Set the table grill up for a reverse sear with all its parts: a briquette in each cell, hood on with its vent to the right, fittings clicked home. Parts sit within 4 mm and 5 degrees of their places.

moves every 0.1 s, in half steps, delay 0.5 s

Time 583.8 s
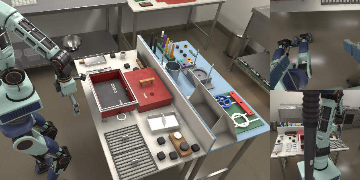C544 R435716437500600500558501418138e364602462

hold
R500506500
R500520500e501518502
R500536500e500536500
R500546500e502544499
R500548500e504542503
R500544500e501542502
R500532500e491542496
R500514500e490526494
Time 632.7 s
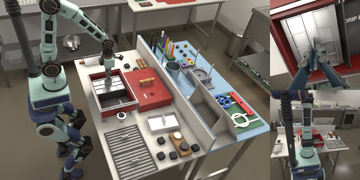C544 R475749522500600500537500407005e415617507

hold
hold
R500496500
hold
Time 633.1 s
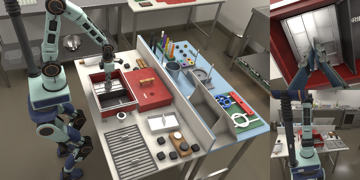C544 R475754522500600500537500407005e418618509

hold
hold
R500500500500500500516
hold
R500500500
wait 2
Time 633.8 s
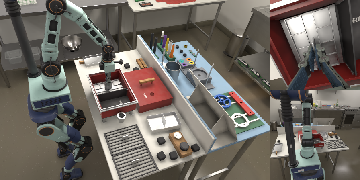C544 R474754522500600500537500407005e418618509

hold
R500492500
R500472500
R504448507502498499500
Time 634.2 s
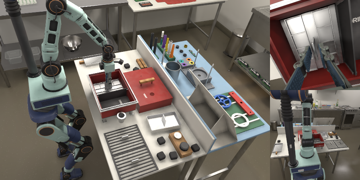C544 R475754522500600500537500407022e418618509

R514426522502494499500
R530428545500490500500
R552458572498482501500
R565488594499476503532
R569502601501476502500
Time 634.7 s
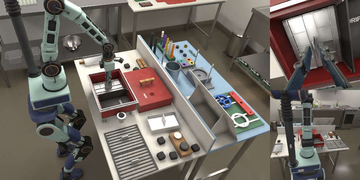C544 R475748523500600501537501407022e414617507

R569504601500476500500
R568506600499476498500
R569506601501476497500
R569506601502476499500
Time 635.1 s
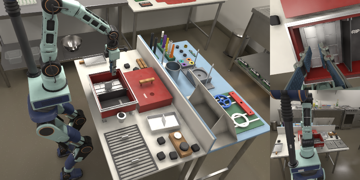C544 R485738537499600500549500413022e418618511

R571510601502474499500
R570518599502476499500
R565532593504478498500
R558558585504480498500
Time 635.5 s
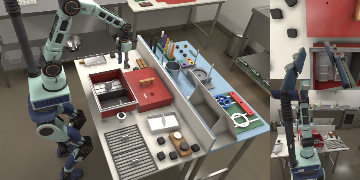C544 R500738559499600499564500423054e434626522

R544580563501484497500
R526592536501490497500
R510586515
R504568503
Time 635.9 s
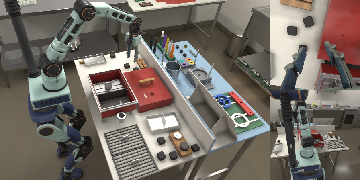C544 R516742581499600500577501436054e450640534

R502542499
R502518499
hold
hold
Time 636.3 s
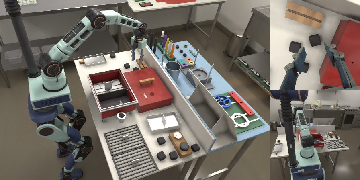C544 R522760590499600499582501442054e459655542

R496518497
R495538496502502499500
R498538496
R499526498500502500500
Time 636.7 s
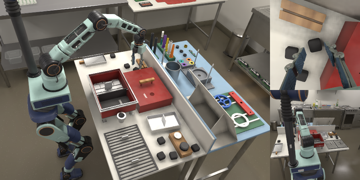C544 R522766590499600500582500442054e460657543

R500518500
R500514500500500500460
R500506500500500500460
R500502500500500500460
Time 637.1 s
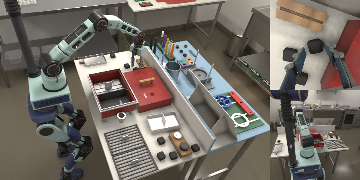C544 R522772589500600501581500441054e461658543

R500500500500500500460
R500500500500500500460
hold
R500496500
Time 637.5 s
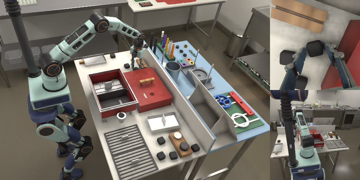C544 R522775589500600500581500441048e462660544

R500478500
R499452498
R493422490500504500500
R484404479500508500500
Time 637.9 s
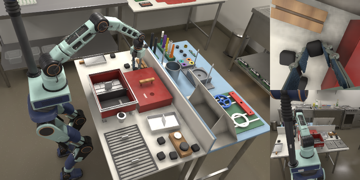C544 R522775589500600500581500441039e462660544

R473402458500512500500
R460414437499518503500
R449428421500524504500
R443442413500528504500
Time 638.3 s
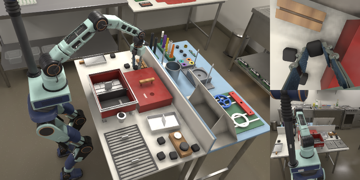C544 R521765589500600501580500440039e459654542

R440450407501530502500
R437452406499530503500
R438456404500528504500
R439466406500528504500
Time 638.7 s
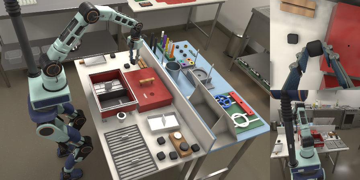C544 R513746576500600501571501430039e447637531

R438494404500530504500
R444528414499526503500
R466562443499518503500
R484582474
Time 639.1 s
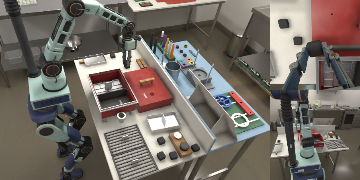C544 R499735556500600503554503416039e431624519

R496574493498502501500
R499548498
R499522498
hold
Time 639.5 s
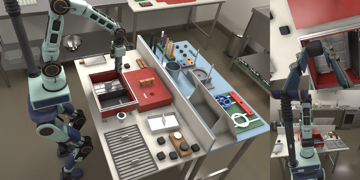C544 R488740538499600504538504407039e422620511

R500500500
hold
R500502500
R501518502
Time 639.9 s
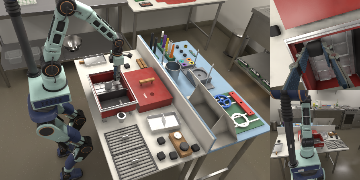C544 R487752537498600503537504407039e428622514

R501536502
R501538502
R500528500
R499518498
R500512500500500500510
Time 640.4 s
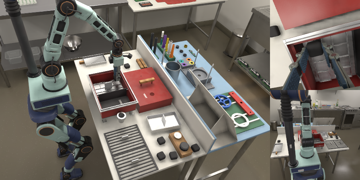C544 R487754537499600503537504407039e429622514

R500506500500500500505
hold
R500500500
R500494500
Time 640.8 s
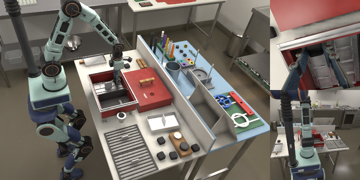C544 R487760538498600503537504407039e434625516

R501474502
R501448502
R503420510
R506404524497500504500
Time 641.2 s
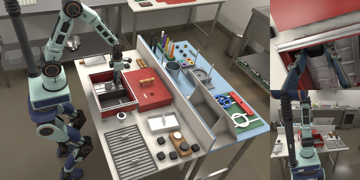C544 R487761538498600503537504407044e434625516

R517410554497498506500
R526428584496498509500
R533464607493498513500
R536496616491498514510
